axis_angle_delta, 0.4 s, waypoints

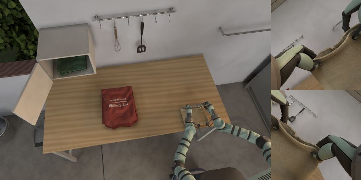R 661 -69 919, 77 22 -60, 62 0 79, 1, tips 14 33 104, 17 47 105, 5 46 104. L 659 69 918, 77 -20 -61, -62 0 -79, 0, tips 14 -35 103, 18 -47 105, 4 -47 104. Base. Camera 145 582 2335, 46 -7 -89, -15 -99 0

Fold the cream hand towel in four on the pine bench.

right position: -2.1 0.0 -0.1; rotation: -0.86 0.51 0.04 0.1; gripper: 0.0; thumb: 0.4 3.3 -2.0; index: -0.2 -2.3 -1.2; middle: -0.1 -1.0 -0.5
left position: -2.2 0.0 -0.2; thumb: 0.4 -3.0 -1.8; index: -0.2 2.2 -1.2; middle: 0.0 1.0 -0.5
base: 0.0 0.0 0.0
